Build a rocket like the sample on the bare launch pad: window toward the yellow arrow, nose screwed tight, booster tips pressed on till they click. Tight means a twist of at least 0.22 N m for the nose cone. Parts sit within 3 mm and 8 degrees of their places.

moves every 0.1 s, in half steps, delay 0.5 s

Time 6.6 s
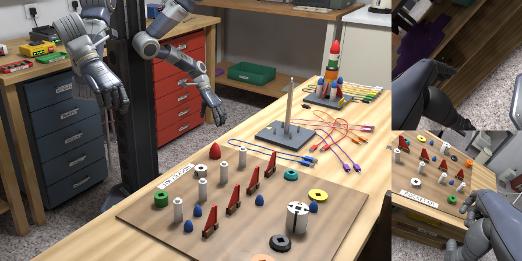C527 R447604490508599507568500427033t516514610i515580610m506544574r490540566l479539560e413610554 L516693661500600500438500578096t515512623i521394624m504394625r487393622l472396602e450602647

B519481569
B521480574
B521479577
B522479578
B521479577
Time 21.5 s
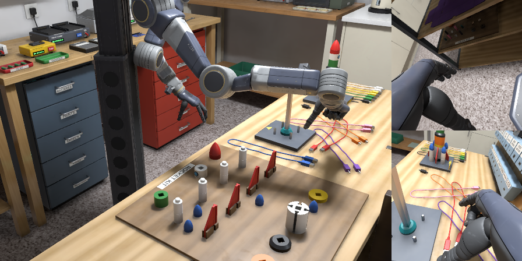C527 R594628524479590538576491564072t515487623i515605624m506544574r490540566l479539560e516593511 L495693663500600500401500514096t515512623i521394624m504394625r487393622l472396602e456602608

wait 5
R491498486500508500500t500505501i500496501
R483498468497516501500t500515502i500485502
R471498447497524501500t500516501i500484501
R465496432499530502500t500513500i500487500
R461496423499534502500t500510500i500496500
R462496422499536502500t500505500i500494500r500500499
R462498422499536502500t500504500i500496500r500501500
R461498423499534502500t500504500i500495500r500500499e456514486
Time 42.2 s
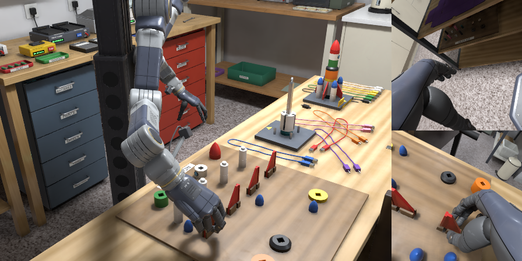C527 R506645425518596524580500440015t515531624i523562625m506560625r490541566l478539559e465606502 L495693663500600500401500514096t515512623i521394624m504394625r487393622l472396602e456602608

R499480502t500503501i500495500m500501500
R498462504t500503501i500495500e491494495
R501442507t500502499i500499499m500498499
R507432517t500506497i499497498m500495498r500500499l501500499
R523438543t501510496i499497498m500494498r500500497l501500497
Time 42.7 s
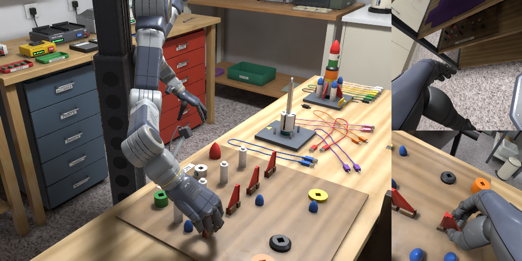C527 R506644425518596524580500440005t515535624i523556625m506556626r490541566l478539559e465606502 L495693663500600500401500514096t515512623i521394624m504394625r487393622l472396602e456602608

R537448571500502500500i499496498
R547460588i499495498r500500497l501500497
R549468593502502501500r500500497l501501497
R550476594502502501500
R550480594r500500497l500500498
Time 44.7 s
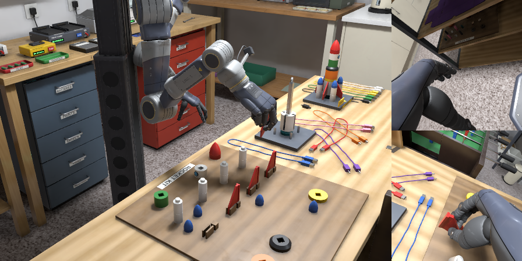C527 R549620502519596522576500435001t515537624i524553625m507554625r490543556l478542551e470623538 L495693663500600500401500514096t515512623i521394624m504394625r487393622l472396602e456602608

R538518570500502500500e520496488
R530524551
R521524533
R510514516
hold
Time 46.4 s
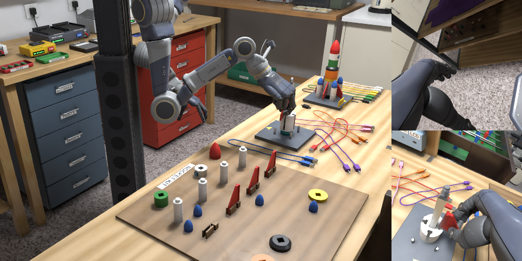C527 R570626537520596522574500433001t516538624i524553626m507554625r490543556l478542551e476622536 L495693664500600500401500514096t515512623i521394624m504394625r487393622l472396602e456602608

R497502501491498495500
R497502501488498494500
R497504501488498494500
R499504502491500495500
R499504502
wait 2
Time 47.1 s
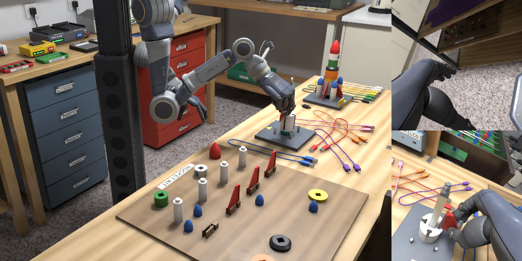C527 R570626537521596519575497433001t516538624i524553626m507554625r490543556l478542551e475622538 L495693664500600500401500514096t515512623i521394624m504394625r487393622l472396602e456602608

hold
hold
hold
R498502499
R498504499
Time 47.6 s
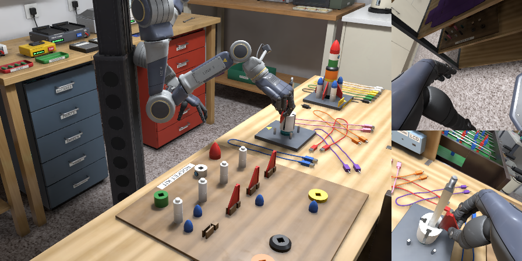C527 R570627537524596512575490434001t516538624i524553626m507554625r490543556l478542551e472623541 L495693664500600500401500514096t515512623i521394624m504394625r487393622l472396602e456602608

R497504501
R497504501
R499504502
R499504502
R499504502
Ri498494498
hold
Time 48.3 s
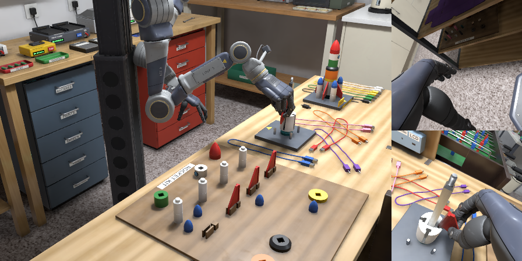C527 R570628537524596512575490434001t516538624i524553626m507554625r490543556l478542551e471623541 L495693664500600500401500514096t515512623i521394624m504394625r487393622l472396602e456602608

hold
hold
R499498502
R499494502
R500492504498498499500
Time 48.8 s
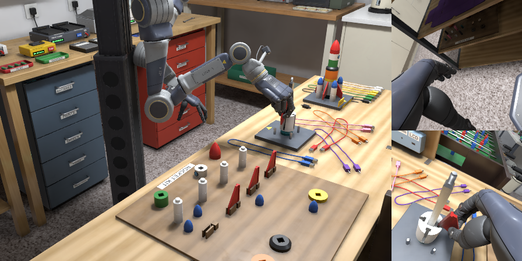C527 R570628536524596513574490434001t516538624i523553626m507554625r490543556l478542551e471623542 L495693664500600500401500514096t515512623i521394624m504394625r487393622l472396602e456602608

R500494504498496499500
hold
hold
hold
R499498502
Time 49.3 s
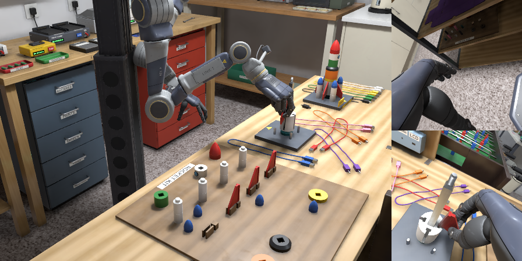C527 R570628537524596512575490434001t516538624i523553626m507554625r490543556l478542551e471623541 L495693664500600500401500514096t515512623i521394624m504394625r487393622l472396602e456602608

hold
hold
hold
R498502499
R496506498
R496506498
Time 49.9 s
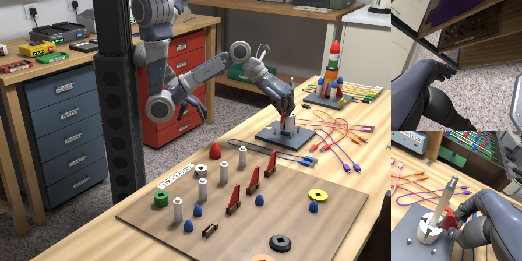C527 R570627537524596512576490435001t516538624i523553626m507554625r490543556l478542551e472623541 L495693664500600500401500514096t515512623i521394624m504394625r487393622l472396602e456602608

hold
R499504502
hold
R499504502t500508498i499495498
hold
hold
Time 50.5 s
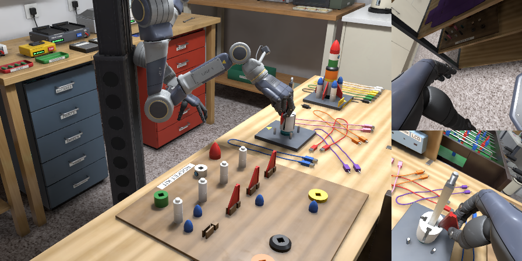C527 R570628537524596512576489435001t516538624i523553626m507554625r490543556l478542551e471623542 L495693664500600500401500514096t515512623i521394624m504394625r487393622l472396602e456602608

hold
hold
R499496502
R499494502
R501494503500502500500
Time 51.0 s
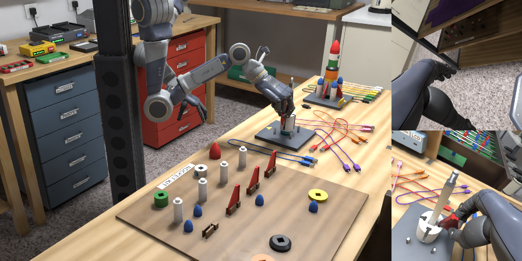C527 R570629537524596512576489435001t515537624i523552625m507554625r490543556l478542551e470623543 L495693664500600500401500514096t515512623i521394624m504394625r487393622l472396602e456602608

R500494504500504500500
hold
hold
hold
hold
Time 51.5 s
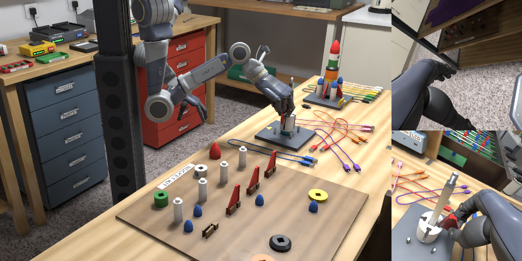C527 R570628537524596512576490435001t515537624i523553625m507554625r490543556l478542551e471623542 L495693664500600500401500514096t515512623i521394624m504394625r487393622l472396602e456602608

Rt502509497
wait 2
R499498502499502506500
R499496502496504512500
R502494501493504514500
R502496501494506515500
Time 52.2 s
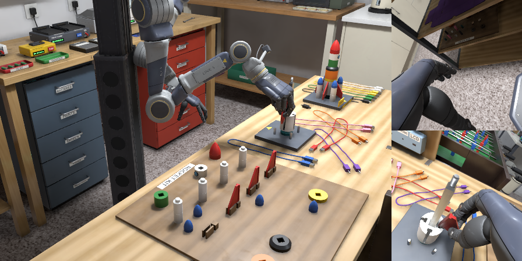C527 R570628537524596512574490434001t515537624i523553625m507554625r490543556l478542551e472623541 L495693664500600500401500514096t515512623i521394624m504394625r487393622l472396602e456602608

R501496503494504515500
R499496502496504512500
R499498502497502505500
R499498502499500502500
R497498501
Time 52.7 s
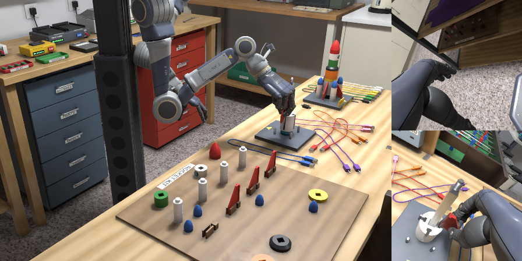C527 R570627537515599508573495432001t516538624i523553625m507554625r490543556l478542551e480621535 L495693664500600500401500514096t515512623i521394624m504394625r487393622l472396602e456602608

hold
hold
hold
R497502501
R497504501
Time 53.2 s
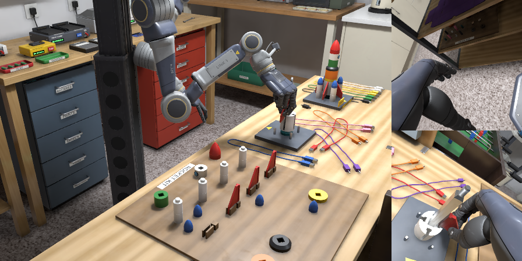C527 R570627537509599506572497431001t516538624i523553625m507554625r490543556l478542551e484620532 L495693664500600500401500514096t515512623i521394624m504394625r487393622l472396602e456602608

R497504501
R497504501
hold
R499502502
R499502502
hold
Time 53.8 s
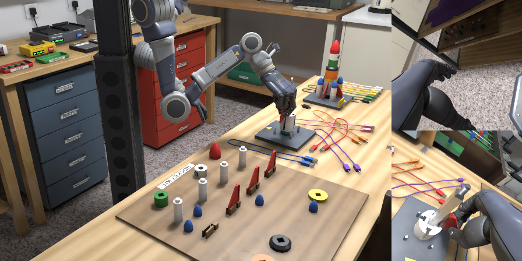C527 R570628537509599506572497431001t516538624i523553625m507554625r490543556l478542551e483620533 L495693664500600500401500514096t515512623i521394624m504394625r487393622l472396602e456602608

hold
hold
hold
R497506501499498497500
R497514501498498495500
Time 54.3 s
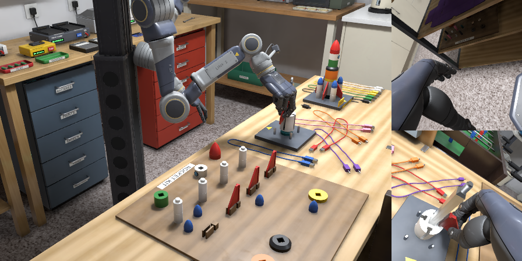C527 R570628537509599506572498431001t516538624i523553625m507554625r490543556l478542551e483620533 L495693664500600500401500514096t515512623i521394624m504394625r487393622l472396602e456602608

R496516500505498491500
R496516500511498488500
R494520499515498485500
R495524497517500484500
R496528500513500489500
R497532501505500494500t500509497i500496498
R499528502
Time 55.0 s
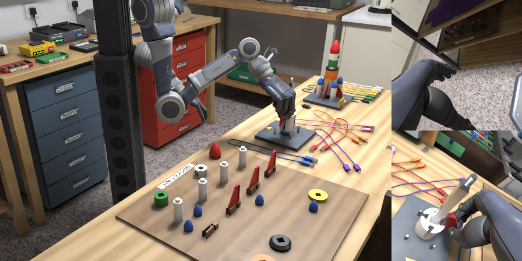C527 R570631537514599508573496432001t516538624i523553625m507554625r490543556l478542551e476622538 L495693664500600500401500514096t515512623i521394624m504394625r487393622l472396602e456602608

R499520502
R499510502
hold
hold
hold
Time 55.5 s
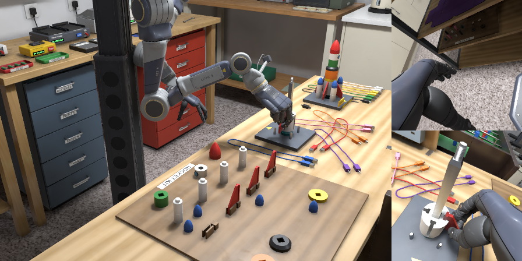C527 R570638537523596518573495432001t516538624i524553626m507554625r490543556l478542551e467624547 L495693664500600500401500514096t515512623i521394624m504394625r487393622l472396602e456602608

hold
Rt500505499i499498500m500498500
Rt501500500i500499500m500499500
Rt500498500i500501500m500501500
R496498498t500497499i500503499m500503499
R489486487t500497500i500505500m500505500
R481470476t500493500i500510500m500509500r500499502l500499501
R473446466m500508500r500497503l501497503
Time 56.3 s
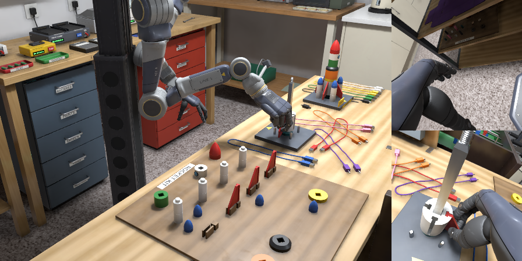C527 R570641537523596518573495432001t515538624i524554625m507554625r490543556l478542551e466624548 L495693664500600500401500514096t515512623i521394624m504394625r487393622l472396602e456602608

R467428456r500498506l501498505
R458432438500498500500r500499504
R451450425502498501500r500500503l500500502
R448474414502496501500r500500502l500500502
R448492410502496501500r500500502
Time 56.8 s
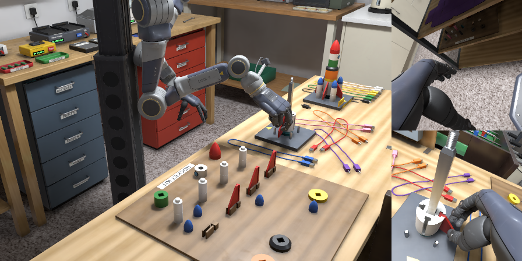C527 R568638535523596518573495432012t515533624i524559625m507560625r490542556l478541551e465624549 L495693664500600500401500514096t515512623i521394624m504394625r487393622l472396602e456602608

R447502407501496503500i499501500r500500502l500500502
R446502404r500500502
R445502406500496500500r500500502l500500502e505498469
R447502407502496501500r500500502e503496459
R445502406501498503500e504494453
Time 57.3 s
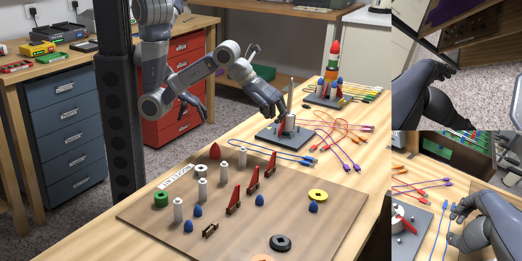C527 R556624517523595519574496433021t515529624i524565625m507565625r490540562l478539556e467624547 L495693664500600500401500514096t515512623i521394624m504394625r487393622l472396602e456602608

R447500407499496502500e502490449
R447500407499496502500l501500500
R445500406502498501500
R446502409502498501500
R446502409499496502500
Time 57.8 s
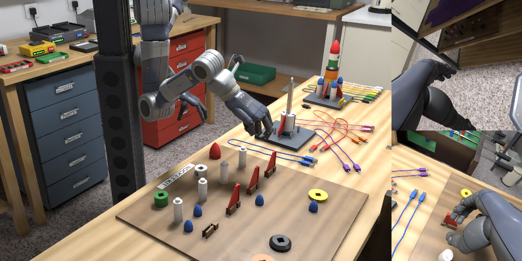C527 R541624492521595521576497436022t515528624i523566625m507565625r490540566l478539559e468623541 L495693664500600500401500514096t515512623i521394624m504394625r487393622l472396602e456602608

R450506411499496502500
R459512418
R478522443
R497528471499500502500
R503520490
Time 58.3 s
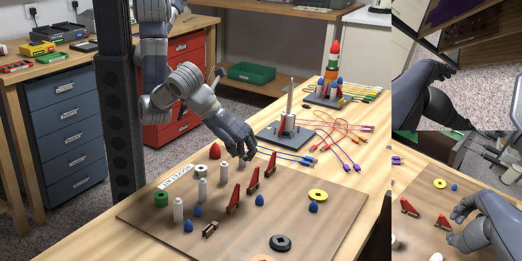C527 R526625466519595523579499438022t515528624i523566625m507565625r490540566l479539559e468620526 L495693663500600500401500514096t515512623i521394624m504394625r487393622l472396602e456602608

hold
hold
R499498502
hold
hold
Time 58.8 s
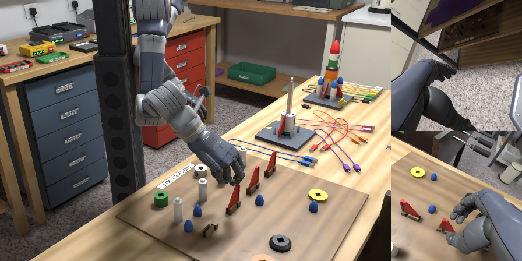C527 R518630448518595524580500440022t515528624i523566625m507565625r490540566l479539559e467615515 L495693663500600500401500514096t515512623i521394624m504394625r487393622l472396602e457602608

hold
hold
hold
R501498503
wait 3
R508512497
R516528490
R514544491
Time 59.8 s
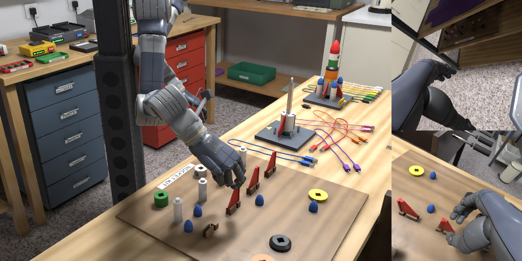C527 R518631447517596523580500440022t515528624i523566625m507565625r490540566l479539559e467615515 L495693663500600500401500514096t515512623i521394624m504394625r487393622l472396602e456602608

R505552498
R501546503
R499530502
R499514502
R499504502
hold
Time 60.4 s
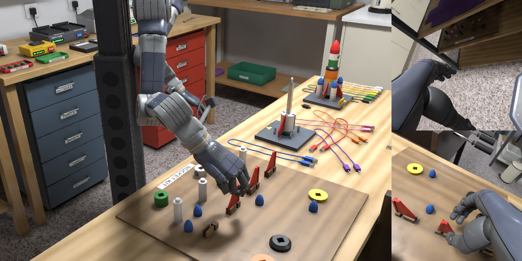C527 R521637446517596524580501440022t515528624i523566625m507565625r490540566l479539559e468615515 L495693663500600500401500514096t515512623i521394624m504394625r487393622l472396602e456602608

hold
hold
Rt500504500i500495500m500495500
hold
Ri500495500m500495500
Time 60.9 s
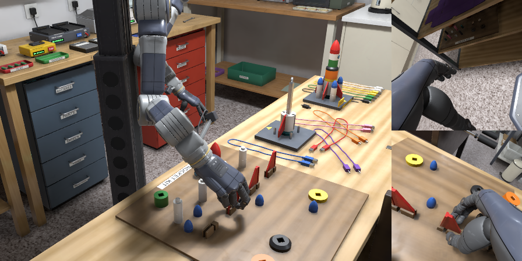C527 R521644446517596523580500440022t515528624i523566625m507565625r490540566l479539559e468616518 L495693663500600500401500514096t515512623i521394624m504394625r487393622l472396602e457602608

Rt500503500i500495500m500495500
Rt500503500i500495500m500495500
Rt499503500i500495500m500495500
Rt499503500i500495500m500495500
R499494502t500504500i500495500m499500500
R498480504t500504500i500495499
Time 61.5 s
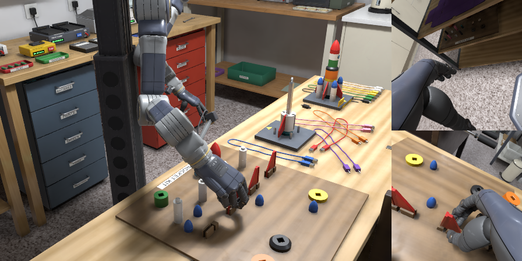C527 R521644446517596523580500440013t516532624i523560625m507560625r490540566l479539559e468616518 L495693663500600500401500514096t515512623i521394624m504394625r487393622l472396602e456602608

R498462504t500501500i500498499m500497499e493496487
R500444504500498500500t501504498i499496498m500495498r500500499l500500499
R507436513500494500500t501509497i499495498m500493498r500500497l500500497
R524438535501484498500t501510496m499495498
R542446558501472498500t501510497r500500497l501500497
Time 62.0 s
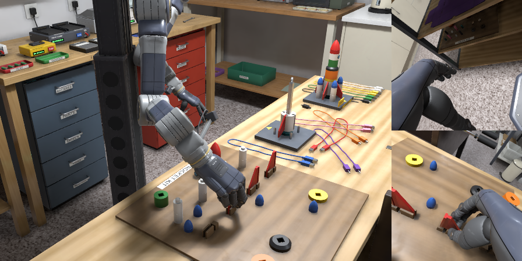C527 R521644446517596524580501440003t515536624i524554626m506555626r490540566l479539559e468616517 L495693663500600500401500514096t515512623i521394624m504394625r487393622l472396602e456602608

R554456573500466500500r500500497l501501498
R557466577500464500500i498495498m500496498r500500497l501501498
R559474578500464500500r500500497l500500498
R557480577500464500500
R556484579500464500500r500501497l500500498
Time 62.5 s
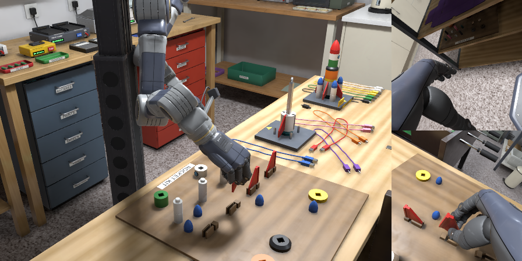C527 R525629451516596525585500447001t515537624i524552625m506553625r490540563l479539557e468614514 L495693663500600500401500514096t515512623i521394624m504394625r487393622l472396602e456602608

R556486579501464498500e518492491
R558490580503464499500
R557494577502464501500r499501498l500501499
R556498579500464500500
R556498579501464498500
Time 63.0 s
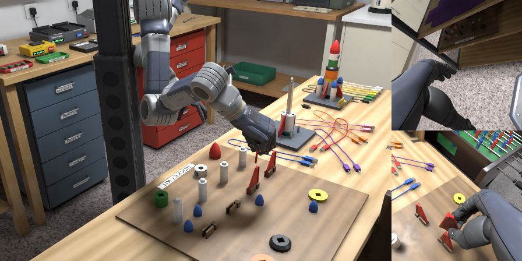C527 R542621473505596528598500481001t515537624i523552625m506553625r490540559l479540553e474613512 L495693663500600500401500514096t515512623i521394624m504394625r487393622l472396602e456602608

R558498580501464498500r500502499l500501499
R556498579500464500500
R556498579500464500500
R556498579501464498500
R556498579499464497500
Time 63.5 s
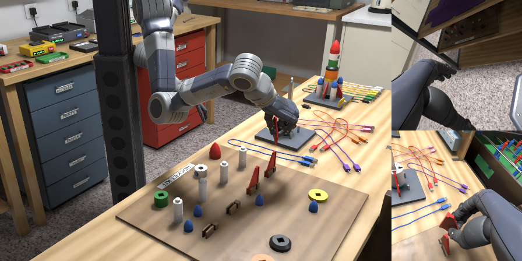C527 R556620492496596529599501512001t515537624i523552625m506553625r490541556l478541552e480611510 L495693663500600500401500514096t515512623i521394624m504394625r487393622l472396602e456602608

R556496579499466497500
R556496579500466500500e561466500
R553500580500466500500e561462505
R540508575501470498500e549474514
R520516569501476498500
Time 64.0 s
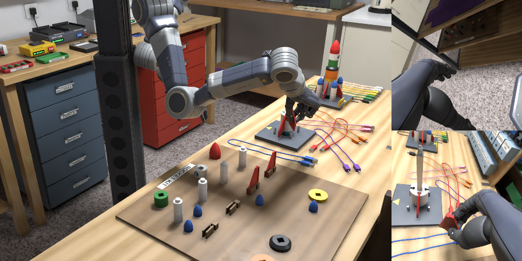C527 R572620513486596526589500546001t515537624i523552625m506553625r490543556l478542551e492607509 L495693663500600500401500514096t515512623i521394624m504394625r487393622l472396602e456602608

R498522551501486498500
R484522530501494498500
R486514513
R494504503
hold
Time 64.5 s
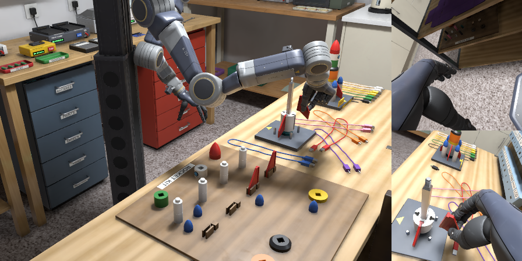C527 R586622533479596521571500571001t515537624i523552625m506553625r490543556l478542551e508598510 L495693663500600500401500514096t515512623i521394624m504394625r487393622l472396602e456602608

hold
hold
hold
hold
R496500500
hold
